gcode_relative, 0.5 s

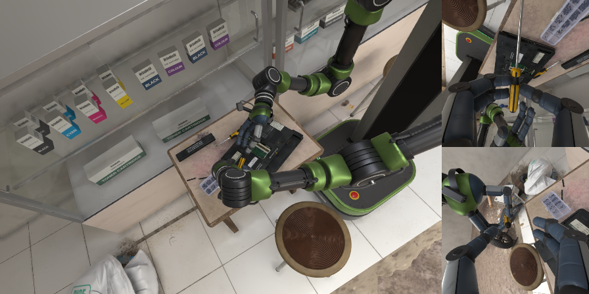R 582 -145 888, 77 31 -55, -12 -79 -60, 57, tips 0 -38 146, 12 37 146, -12 37 146. L 635 -103 846, -43 -25 -87, 50 -87 0, 9, tips 0 13 128, 12 -13 130, -12 -14 131. Camera 734 207 1608, -10 -48 -87, -84 51 -18

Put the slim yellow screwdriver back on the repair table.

T1 G91 G1 X12.1 Y-42.2 Z-25.7 A-19.0 B-0.5 C6.5 S57.9
T2 G91 G1 X17.3 Y-4.3 Z-64.5 A5.0 B-11.0 C-7.3 S0.0
